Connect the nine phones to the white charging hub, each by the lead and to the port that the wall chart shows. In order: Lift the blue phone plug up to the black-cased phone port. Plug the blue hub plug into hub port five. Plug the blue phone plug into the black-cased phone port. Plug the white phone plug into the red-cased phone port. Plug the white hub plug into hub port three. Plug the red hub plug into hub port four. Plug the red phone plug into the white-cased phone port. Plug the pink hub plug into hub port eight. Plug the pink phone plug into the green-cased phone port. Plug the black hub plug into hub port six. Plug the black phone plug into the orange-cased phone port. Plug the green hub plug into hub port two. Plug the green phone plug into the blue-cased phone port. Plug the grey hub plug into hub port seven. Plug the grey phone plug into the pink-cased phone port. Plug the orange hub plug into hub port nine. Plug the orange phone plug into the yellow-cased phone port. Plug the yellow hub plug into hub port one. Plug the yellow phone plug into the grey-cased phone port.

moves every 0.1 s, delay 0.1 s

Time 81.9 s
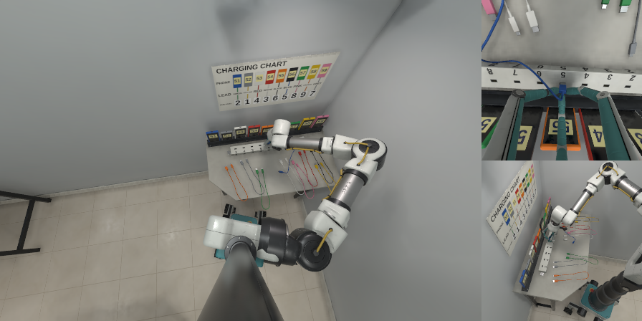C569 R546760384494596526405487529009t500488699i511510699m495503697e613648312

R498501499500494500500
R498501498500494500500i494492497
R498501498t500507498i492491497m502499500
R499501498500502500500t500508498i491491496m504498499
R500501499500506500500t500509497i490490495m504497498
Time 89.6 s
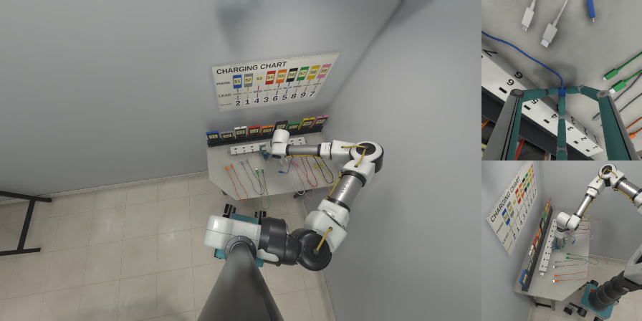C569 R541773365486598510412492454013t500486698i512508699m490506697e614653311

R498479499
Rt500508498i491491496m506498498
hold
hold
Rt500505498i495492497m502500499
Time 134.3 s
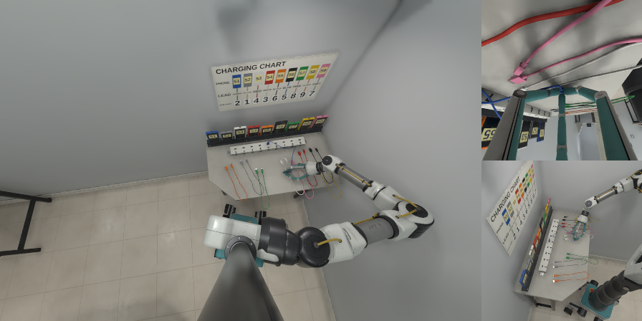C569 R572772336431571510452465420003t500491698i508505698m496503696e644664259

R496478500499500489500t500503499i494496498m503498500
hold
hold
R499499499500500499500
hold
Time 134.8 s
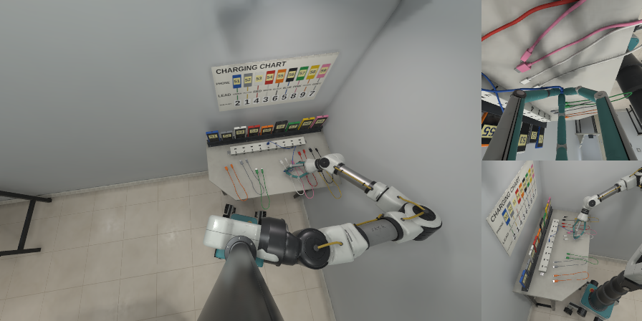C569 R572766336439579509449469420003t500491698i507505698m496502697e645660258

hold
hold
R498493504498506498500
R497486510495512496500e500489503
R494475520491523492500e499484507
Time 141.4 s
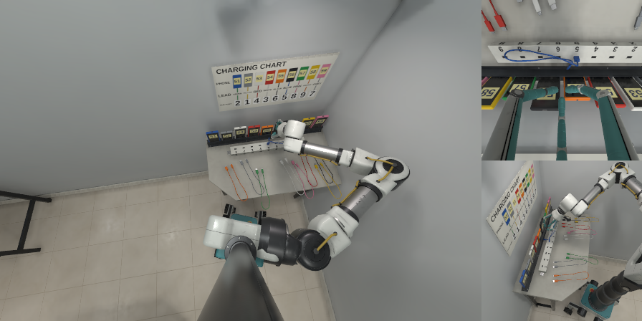C569 R554739388493588548408476530017t500485699i513507700m487507699e628654296

R485515489499500499500
R492507494
hold
hold
hold
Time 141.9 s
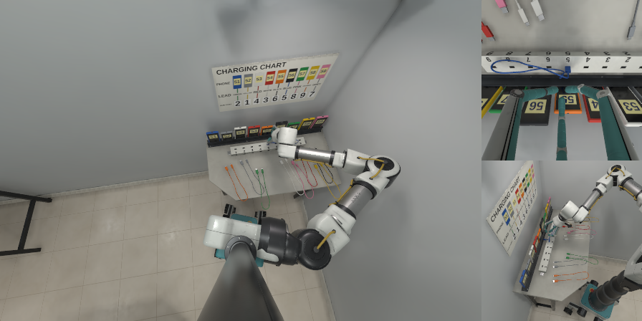C569 R549746384493588546408477530017t500485699i513507700m487507699e626657299

R502500500498494497500t500498500i502501500m498501500
R507501502495487493500
R512502504491479489500
R515503506488474487500
R517503506487471487500
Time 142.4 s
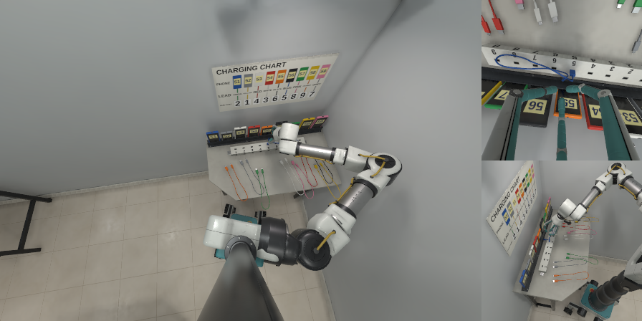C569 R552747385494592539402487516022t500483699i515508700m485508699e625654301

R517504506486469488500
R518504506486467489500
R519504507485465490500
R520504507485464491500
R518504507485465493500
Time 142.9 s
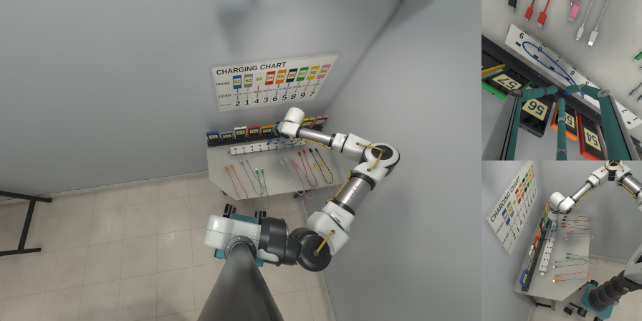C569 R561750386496599517405502469022t500483699i515508700m485508699e619646306

R515503506487470495500e480500517
R511503504490477496500
hold
R502499500498494499500
hold
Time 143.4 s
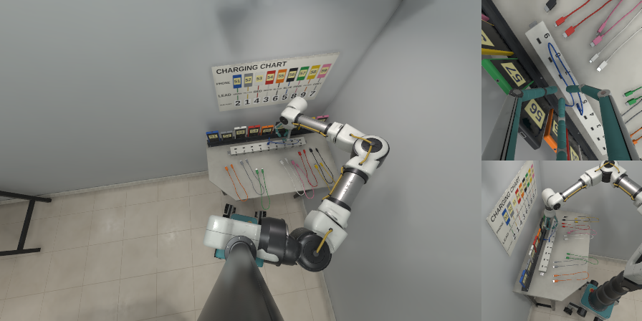C569 R567751387499600500422500438022t500483699i515508700m485508699e611645312

hold
hold
R499499499
hold
R499499499500500499500
R500499499
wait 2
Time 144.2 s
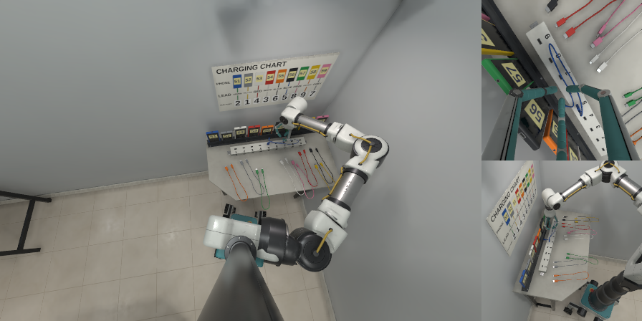C569 R567751387500600500422500437022t500483699i515508700m485508699e611645313

hold
hold
R493503496500498500500t500501500i498499500m501499500
R488507493500496500500t500509497i488494496m511494496
R484512491500494500500t500502500i498499500m501499500
R484514492500495500500t500506498i493496497m507496498
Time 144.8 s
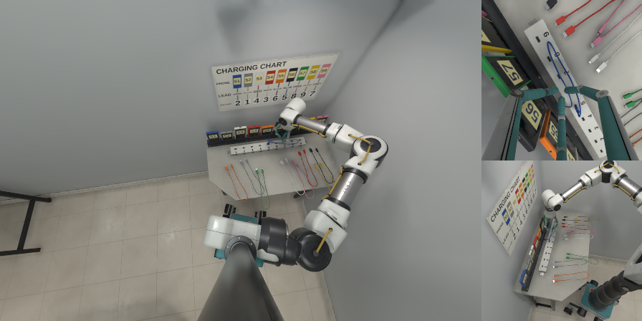C569 R565753386500600500424500435008t500488698i508505698m491505697e611646313

R488517494t500497502i504502502m496502503
R493518496500498500500
R498518498i505503502
R500516498t500499500m499501500
R500513498
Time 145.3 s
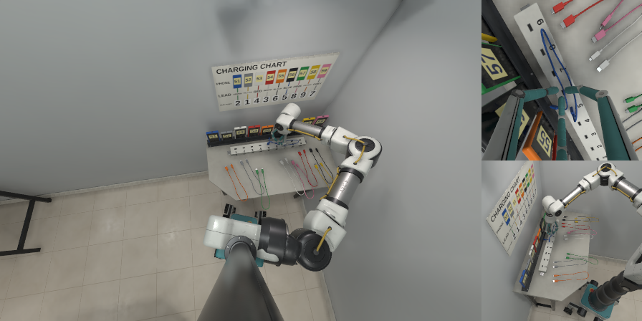C569 R562760384500600500427500432015t500486700i512507699m488507700e609650314

R499509498
hold
R499502499
R499500499
hold
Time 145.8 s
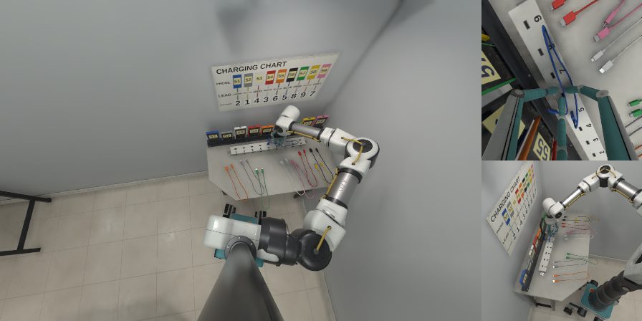C569 R562764384500600500427500432016t500485699i512507699m488507700e609652315

hold
Rt500503500i498499500m503498500
Rt500505500i496497500m505497500e499499501
Rt500505500
R498498499t500502499i498499499m503499499
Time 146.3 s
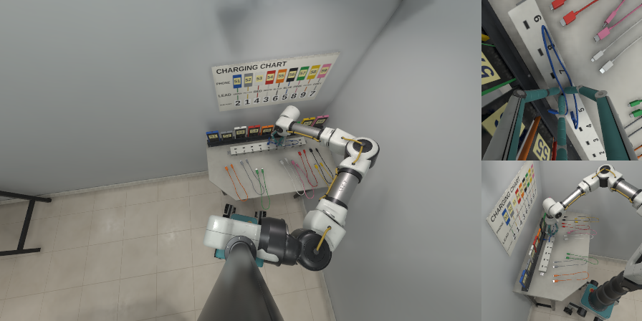C569 R562763384500600500427500432009t500489700i510505700m491505700e609652315

R499494498t500506498i492496497m508495497
R500489497t500501500i497499499m503498499
R502482496t500505499i493497498m507496498
R503476495t500508497i488494495m512494495
R504471493
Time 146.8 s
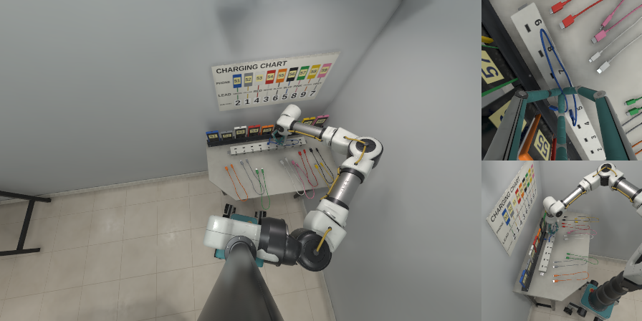C569 R563759383500600500427500432003t500493699i508504699m494503699e610649314

R505468492i489494496e510481490
R506465490
R506463489t500507498
R506462488i489494496
R507462488
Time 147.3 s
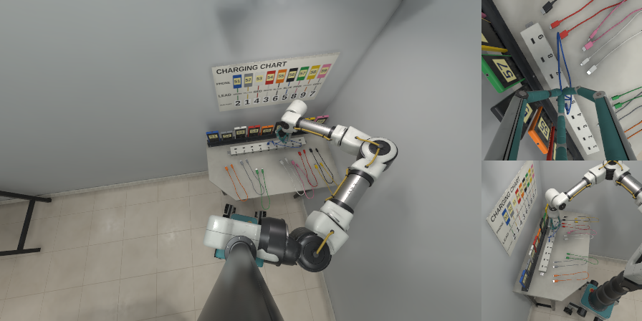C569 R566746380500600500427500432001t500494698i507504699m494502699e615642309

R506467490t500506498i491495496m510496496
R504475492t500505498i492495497m508496497
R502485496t500504499i493496498m507497498
Rt500503499i494496498e501496498
Ri494497498m506498498
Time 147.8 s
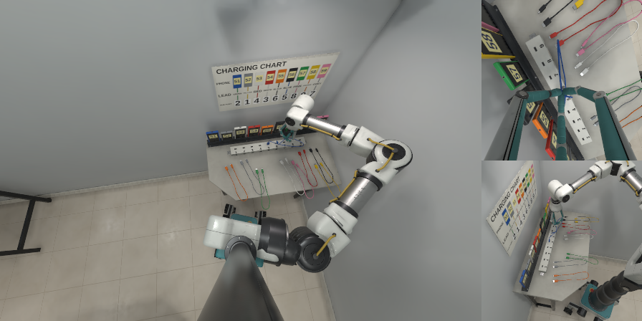C569 R568735377500600500427500432001t500494699i507504699m494502699e619637304

Rt500502499i495498498m505499498
Rt500502500i496498499m504499499
Rt500501500i497499499m503500499
Ri498499499m502500499
R498498499
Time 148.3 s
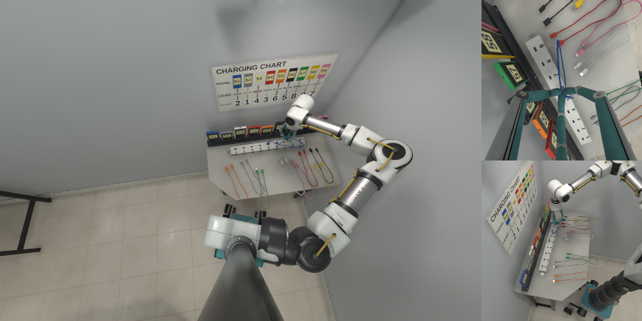C569 R568735377500600500427500432002t500493699i508504699m494502699e619636304

Rt500501500
Ri498499500m502500500
hold
hold
hold
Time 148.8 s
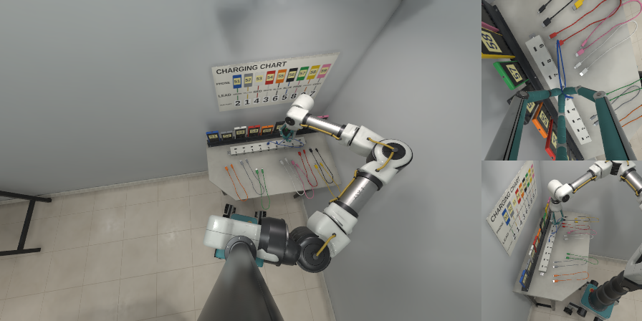C569 R568735376500600500427500432003t500493699i508505700m494503700e619636304

R498497496
R498496491
R498493484
R497492478500501500500
R495492472500504500500
